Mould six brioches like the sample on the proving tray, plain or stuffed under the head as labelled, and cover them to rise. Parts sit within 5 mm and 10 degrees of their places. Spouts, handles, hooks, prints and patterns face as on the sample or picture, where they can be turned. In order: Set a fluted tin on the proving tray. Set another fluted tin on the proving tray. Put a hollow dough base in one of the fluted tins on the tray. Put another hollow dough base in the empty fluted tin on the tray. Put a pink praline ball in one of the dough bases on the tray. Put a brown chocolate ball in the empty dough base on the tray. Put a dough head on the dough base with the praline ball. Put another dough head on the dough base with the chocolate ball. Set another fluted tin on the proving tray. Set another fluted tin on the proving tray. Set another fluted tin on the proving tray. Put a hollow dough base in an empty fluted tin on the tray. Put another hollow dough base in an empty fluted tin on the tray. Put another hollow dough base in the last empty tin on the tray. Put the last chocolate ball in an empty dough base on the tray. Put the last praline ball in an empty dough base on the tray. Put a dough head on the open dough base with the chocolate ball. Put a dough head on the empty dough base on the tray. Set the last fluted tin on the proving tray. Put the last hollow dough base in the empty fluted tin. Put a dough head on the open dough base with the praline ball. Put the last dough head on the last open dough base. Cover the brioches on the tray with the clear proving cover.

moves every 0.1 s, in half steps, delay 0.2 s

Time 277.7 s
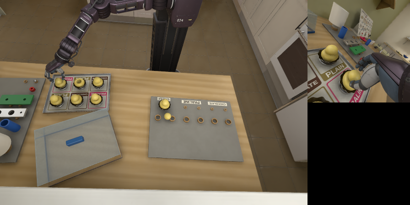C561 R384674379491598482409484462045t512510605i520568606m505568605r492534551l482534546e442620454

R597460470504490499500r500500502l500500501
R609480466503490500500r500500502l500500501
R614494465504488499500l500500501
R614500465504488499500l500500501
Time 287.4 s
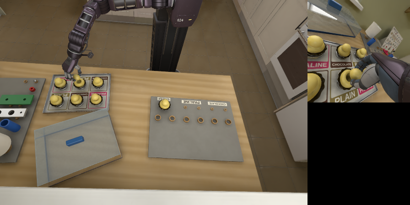C561 R409674381500600500439500421027t513518605i520558606m506558606r491534550l482534545e439622465

R500512500
R499526499
R500530500
R501524501
R501512501
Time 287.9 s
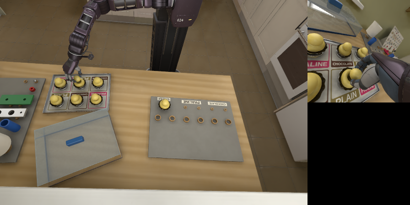C561 R408678381500600500439500421027t513518605i520558606m506558606r491534550l482534545e439622464

hold
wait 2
Rt500503500i500499500m500498500
Rt500501500i500499500m500499500
R503498500t500498500i500502500m500502500
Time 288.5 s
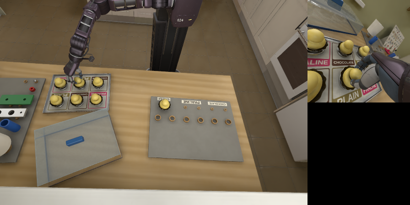C561 R408679381500600500439500421027t513518605i520558606m506558606r491534550l482534545e439622464

R503496500t500496500i500505500m500504500
R503482500t500490499i500512499m500512499r500500501l500500501
R503466500i500511500m500511500r500500503l500499502
R501452501t500494500l500499503
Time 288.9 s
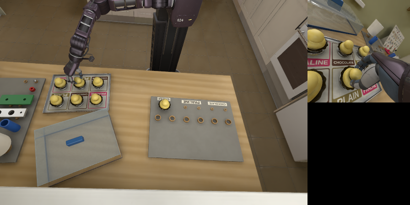C561 R408679381500600500439500421034t513515605i520561606m506561606r491534550l482534545e439622464

R501448501r500501503
R503454500r500500502l501499502
R503466500t500501500r500500502l501500501
R504482501l500500501
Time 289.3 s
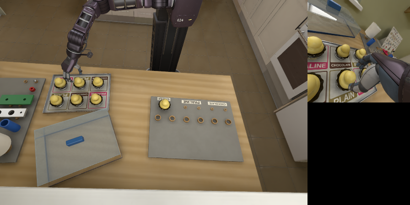C561 R408670381500600500439500421051t513507605i520571606m506571606r491535553l482533548e439622465

R503492500l500500501
Rr500499501
hold
hold
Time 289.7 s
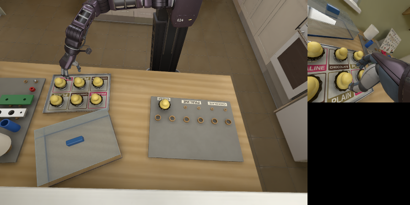C561 R408667381500600500439500421050t513508604i520571606m506571606r491534555l482533550e439622465

Rt500499500
Rt500495501i499505501m499503500r500499504l500500501
Rt500489500i498512500m499509500r500501521l501498512
Rt500485499i498513499m498515500r498522542l499508532
Rt500486498i498512498m498516499r497552541l495535539
Ri499508498r497551525l493553525
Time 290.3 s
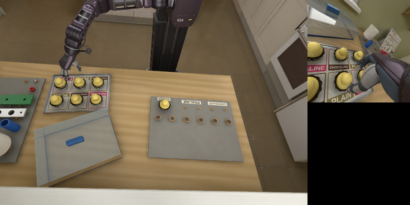C561 R408667381500600500439500421069t513499605i519581606m505579606r491534578l483530564e439622465

Rr500536505
Rr501515498l499523496
Rr501507499l500510495
hold
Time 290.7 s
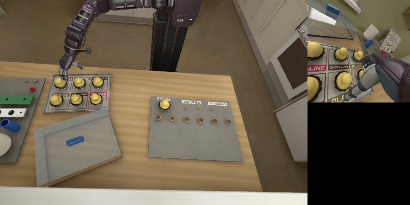C561 R408667381500600500439500421081t512489603i518589604m503590605r489587603l476582589e439622465

Rt500504501i500497501m500497500r500498500l500499500
R503480500t500516501i500484501m500487500r500488500l500489504
R504456499t500516501i500484501l500488504
R513446473500498500500t500513500i500487500m500487500r500489500l500487502
